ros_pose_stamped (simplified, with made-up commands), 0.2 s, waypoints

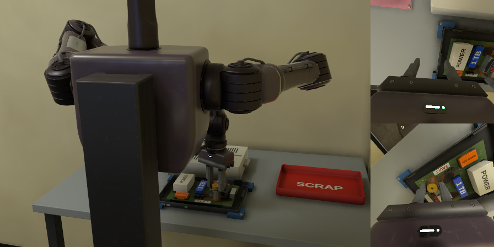R 329 -109 913, 0 0 -100, 46 89 0, 35. L 400 112 938, 0 0 -100, -1 -100 0, 64. Base. Camera -855 -374 1503, 91 28 -30, 28 -96 -3
right_pose: {position: {x: 0.3293, y: -0.1090, z: 0.9133}, orientation: {x: -0.239, y: -0.971, z: -0.001, w: 0.001}}
right_gripper: {position: 0.0345}
left_pose: {position: {x: 0.4004, y: 0.1121, z: 0.9375}, orientation: {x: -1.000, y: 0.003, z: 0.000, w: 0.001}}
left_gripper: {position: 0.0636}
base: {forward: 0.0000, left: 0.0000, turn_left: 0.000}

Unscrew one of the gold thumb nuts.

right_pose: {position: {x: 0.3289, y: -0.1088, z: 0.9137}, orientation: {x: -0.462, y: -0.887, z: 0.000, w: 0.001}}
left_pose: {position: {x: 0.4004, y: 0.1123, z: 0.9382}, orientation: {x: -1.000, y: 0.003, z: 0.000, w: 0.000}}
base: {forward: 0.0000, left: -0.0001, turn_left: 0.000}
